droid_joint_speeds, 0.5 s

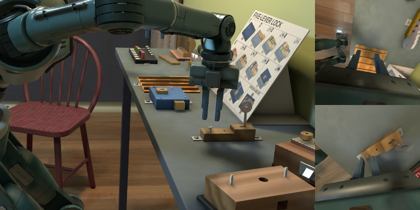R joints 117 49 -122 95 -74 79 -29, 488 -282 62, 0 -1 -100, 93 -36 1, 18. L joints 116 62 -101 100 -76 100 -52, 443 326 148, 0 1 -100, 100 0 0, 41. Torso joints 310. Base. Camera 153 -1429 438, 17 94 -29, 99 -16 5

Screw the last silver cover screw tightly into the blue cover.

[-0.03, 0.01, -0.01, 0.01, -0.03, -0.03, -0.03, 0.83, 0.00, 0.00, 0.00, 0.00, 0.00, 0.00, 0.00, 0.63, 0.000, 0.000, 0.000, 0.000]
